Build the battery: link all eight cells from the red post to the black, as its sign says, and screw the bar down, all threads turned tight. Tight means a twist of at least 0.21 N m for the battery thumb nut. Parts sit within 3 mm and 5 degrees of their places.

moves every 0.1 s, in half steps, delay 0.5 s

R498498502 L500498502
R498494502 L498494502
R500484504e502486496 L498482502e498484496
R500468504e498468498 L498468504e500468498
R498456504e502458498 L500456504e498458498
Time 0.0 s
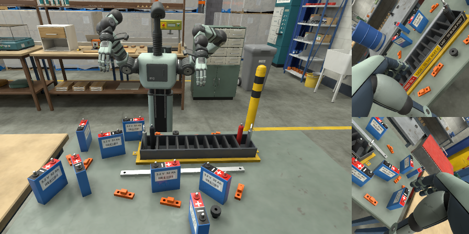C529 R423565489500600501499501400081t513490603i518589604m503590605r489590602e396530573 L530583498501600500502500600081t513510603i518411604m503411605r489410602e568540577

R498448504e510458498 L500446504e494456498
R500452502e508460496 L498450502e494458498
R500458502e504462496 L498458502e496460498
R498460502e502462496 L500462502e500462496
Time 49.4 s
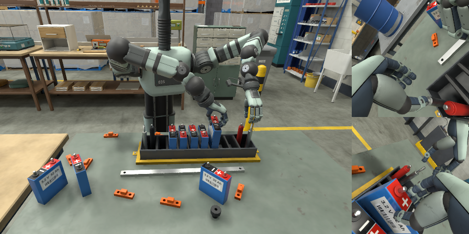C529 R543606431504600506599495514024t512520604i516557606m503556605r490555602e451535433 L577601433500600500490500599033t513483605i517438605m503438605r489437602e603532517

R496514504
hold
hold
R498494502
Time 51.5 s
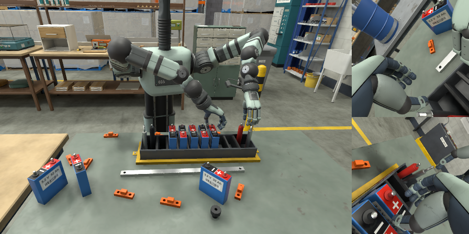C529 R542609434504600499599496512036t513514604i517563605m503563605r489562602e451534433 L572601426500600500500500600033t513483605i517438605m503438605r489437602e600530510

R390498455500570500500 L427518403498540500500e415544405
R390498455502570500500 L431518407500538500500
R390498455502568500500 L439516419498534500500
R390498455500568502500e462494516 L455508442498524500500
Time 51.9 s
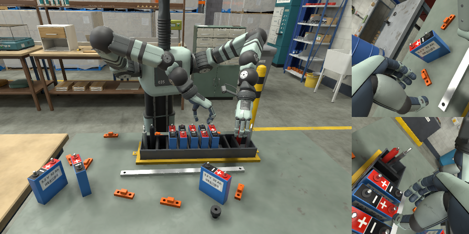C529 R526600426503600498597496478033t513516604i518562605m503562605r489562602e435526436 L556602405500600500530500595033t513483605i517438605m503438605r489437602e589530490

R392498457500570502500 L476500468498514500500
R394498457500570500500 L492496488
R394496455500570500500
R394498455502570500500
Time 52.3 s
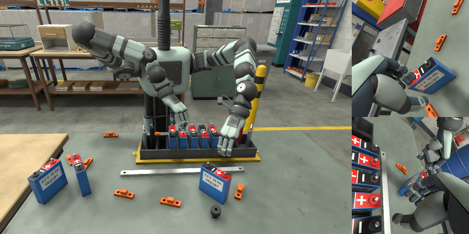C529 R502600416502600498573497431033t513516604i518562605m503562605r489562602e420523441 L540606383500600501558499582033t513483605i517438605m503438605r489437602e571539469

R394500455502568500500
R392506455500568502500e508490506
R392512453500570502500e520484504
R394516455500568500500e526490494
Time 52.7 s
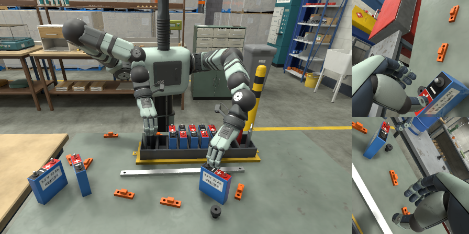C529 R477600405501600498528498404033t513516604i518562605m503562605r489562602e412522445 L533607374500600500568500573033t513483605i517438605m503438605r489437602e558547461

R394520457500568500500e524504484
R400520459500564500500e522518476
R412518463500556500500e528516476
R440510477498538500500e524510482
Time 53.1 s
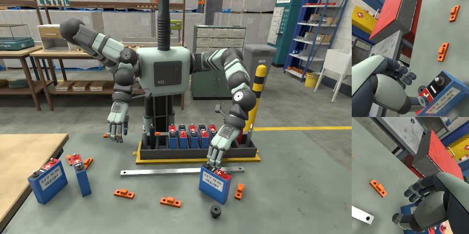C529 R453601394500600500475500403033t513516604i518562605m503562605r489562602e410521447 L533607373500600500568500573033t513483605i517438605m503438605r489437602e559547461

R470502490498520500500
R488498498
R498496504500502502500
R502498504
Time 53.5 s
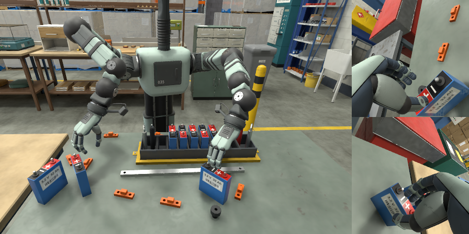C529 R429606384500600501430501428033t513516604i518562605m503562605r489562602e414521445 L533607374500600500568500573033t513483605i517438605m503438605r489437602e559547461

hold
hold
hold
R504498504 L502498506
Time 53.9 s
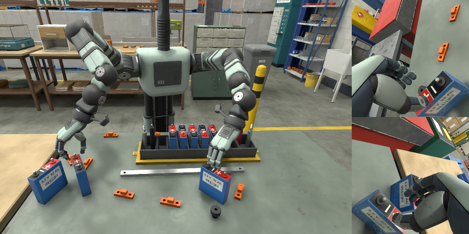C529 R420607379501600500418500443033t513516604i518562605m503562605r489562602e416522443 L533607373500600500568500573033t513483605i517438605m503438605r489437602e559546461

R506498504 L504500508
hold
L504498504
hold
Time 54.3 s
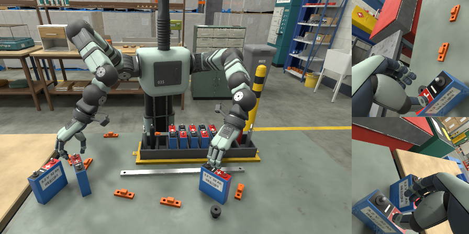C529 R420608379500600500417500444033t513516604i518562605m503562605r489562602e416522442 L533607373500600500568500573033t513483605i517438605m503438605r489437602e559547461

hold
R500508506t500497500i500503500m500504500r500504500 L498510506t500503500i501498500m500497500r500497500
R498522510 L496524506i501497500
R498542508i500503500m500503500r500503500 L498542504t500503500
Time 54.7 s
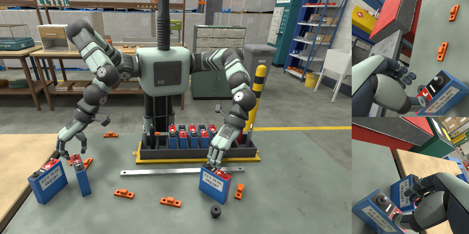C529 R420608379500600500417500444033t513516604i518562605m503562605r489562602e417522442 L534607374500600500568500573033t513483605i517438605m503438605r489437602e559546462

R502554502 L500554504
R502544502 L502542504
R502526502 L502524504
L502508506
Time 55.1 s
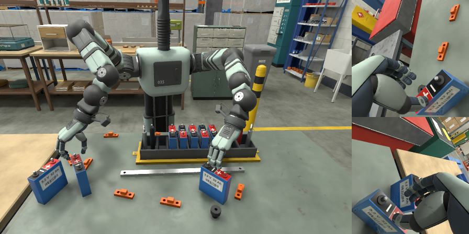C529 R420609380500600500417500444036t513515604i518563605m503564605r489564602e417523442 L533609374500600500568500573035t512484605i518437605m503436605r489436602e559548461

R500500506
hold
hold
Rt500502500i500498500m500499500r500498500 Lt500497500i500502500m500502500r500501500
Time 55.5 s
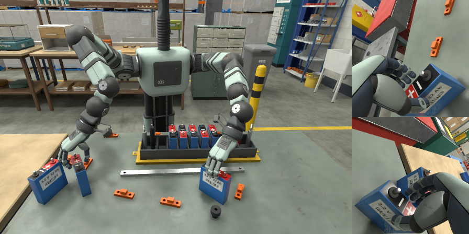C529 R420618380500600500417500444039t513514604i518565605m503566605r489566602e417527439 L533618374500600500568500573039t512486605i518435605m503435605r489435602e560552460

Rt500505500i500495500m500495500r500495500 Lt500494500i500505500m500505500r500505500
Lm500505500
Rt500504500i500495500m500495500r500495500 Lt500495500i500505500m500505500r500505500
Rt500504500i500495500m500495500r500495500 Lt500495500i500505500m500505500r500505500
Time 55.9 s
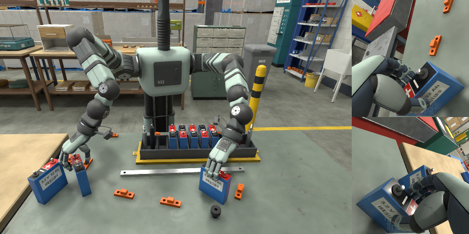C529 R420620381500600500417500444039t513513604i518565605m503566605r489566602e417528438 L533619374500600500568500573039t512486605i518435605m503435605r489435602e560552460

Ri500499500r500495500 Li500505500m500500499r500505500
Rt500499500m501500500r500495500 Lt501492498i499504499m500502499r500501500
Rt501513497i500492498m500497499r500498500 Lt502477493i499511497m500506498r500503499
Rt503528490i499484495m500493497r500496499 Lt504465484i499518493m500511496r501505499
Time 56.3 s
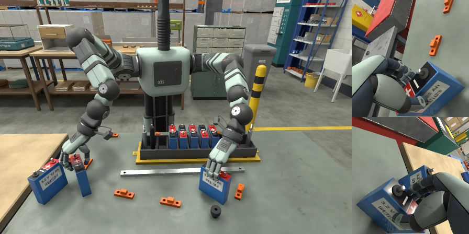C529 R420620380500600500417500444032t513517604i518561605m503562605r489562602e417528438 L533619374500600500568500573031t512482605i518438605m503439605r489438602e560553460

Rt504537484i499479493m500489496r501493498 Lt504464483i499521493m500512496r501506498
R502494502t504535484 Lt505464482i499522492m501513496
R502484504t504535484i500478492m501488496 L502496504
R504470504498498500500 L502494504
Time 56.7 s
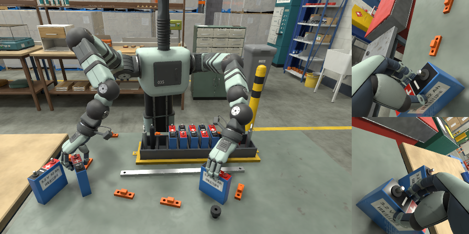C529 R420620380500600500417500444028t513518604i518559605m503559605r489558602e417528438 L533619374500600500568500573027t512480605i518441606m503440605r489441602e560552460

R516444506498492500500t502535484i500477492r500493498 L502488506t503465483
R534418510500484500500 L502482506
R560406513498472498500 L500472506
R582406519498462498500 L500464508t501464482i501523492
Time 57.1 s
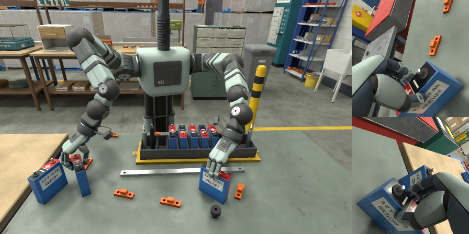C529 R420620380500600500417500444024t513522604i517558605m503558605r489558602e417528438 L533619374500600500568500573024t513477604i516441605m503441605r490441602e560552460

R596408523498454500500 L502458508
R600412525498448500500e510466532 L502456506
R602424525498446498500e506474528 L500458506
R600440525500448496500 L500458504
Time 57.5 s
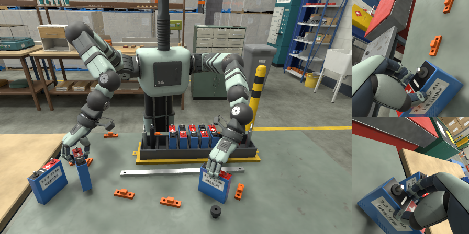C529 R424610380500600500421500438024t515521604i518557605m504557605r489556602e417522443 L533619374500600500568500573024t515478604i516441605m504442605r490443601e560552460

R600460527500448498500 L500460506
R600478531500448498500t501536483m500490496 L500458506
R600490533500448496500 L500460508t500464482
R600494533500448496500 L500458506
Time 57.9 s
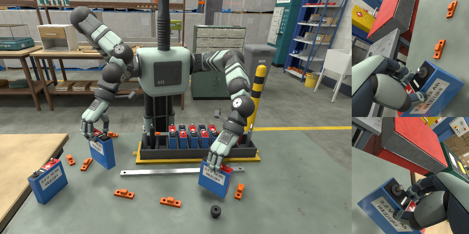C529 R444591384501600499447499415024t515521604i518557605m504557605r489556602e418512452 L533611374500600500568500573024t515478604i517441605m504442605r490443601e560548461

R598494535500448498500 L500458506
R596494537500448498500 L500458506
R594494537500448496500 L502458508
R592494539500448496500e522516476 L500460508
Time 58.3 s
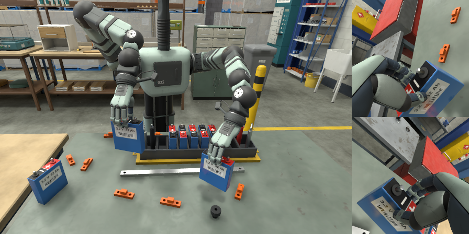C529 R466583390503600500485500401024t515521604i518557605m504557605r489556602e420508456 L533604374500600500568500574024t514478604i517441605m504442605r490442601e559544462

R592494541502446498500t500536483r501494498e526516474 L500460506
R592494543502446498500 L502460508
R592494545502448498500 L514462512500496498500
R590494547502448498500 L532466520500492500500
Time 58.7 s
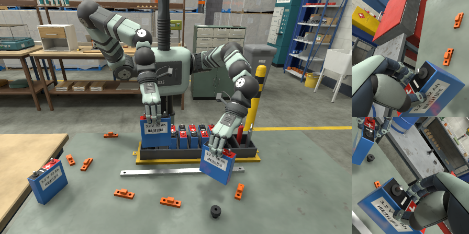C529 R488583397505600502525500403024t514521604i518557605m504557605r489556602e424508455 L533596374500600500568500573024t513478604i517441605m504441606r490442602e557541463

R590494549502448496500 L566470531498484500500
R590494551502448498500 L596474543498476500500
R590494553502448498500 L616480551500470500500
R588494555502448498500 L620484555500468500500
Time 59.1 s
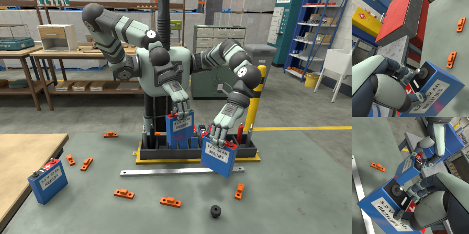C529 R509583405505600505562501421024t513521604i518557605m504557605r489556602e430510451 L533588374500600500568500573024t513478604i517441605m504441606r490442602e556538464

R582494555502448498500 L610488555500466500500t501465483i500522492m500513495r500504499
R576494551502452500500 L596492551500464500500
R560494543502460500500 L578492547500464500500
R542494536502470498500 L566492545500466500500
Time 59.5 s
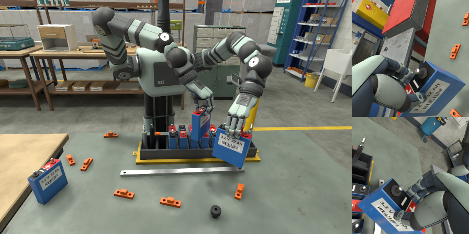C529 R529583415504600509588501452024t513521604i518557605m504557605r490557602e441513447 L547583379500600500559500581024t513478604i517441605m504441606r490442602e566531471

R520498522500482498500 L550492544500466500500e530500534
R506504510 L536492540500466498500e524500528
R498526504500498500500 L522492534500470498500e512496522
R494546502 L512492526500476500500e504494514
